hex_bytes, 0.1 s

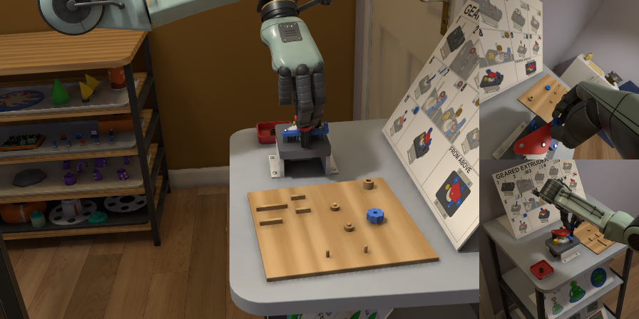R 88 359 867, 1 100 0, 17 0 -99, 15, tips 20 38 148, 30 72 150, 8 72 149, -13 52 68. Camera 483, -3 45 89, 100 7 0

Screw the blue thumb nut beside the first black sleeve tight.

8008008007ED80691AFA97F478081A80E84280D7F584280E800800800
